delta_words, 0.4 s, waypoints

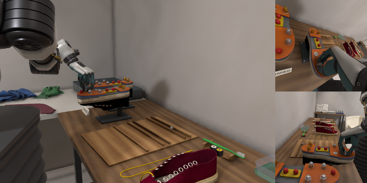R -252 249 1093, 0 100 0, 97 0 -23, 10, tips 14 34 124, 24 59 125, 6 59 124, -10 43 56, -22 42 51. Base. Camera 418, 0 24 97, 100 1 0

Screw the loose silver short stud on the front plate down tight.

R right 2 up 1 away 1 tipaway 0 open 7t500496500i500504500m500504500r500499500l500500500 B500500500
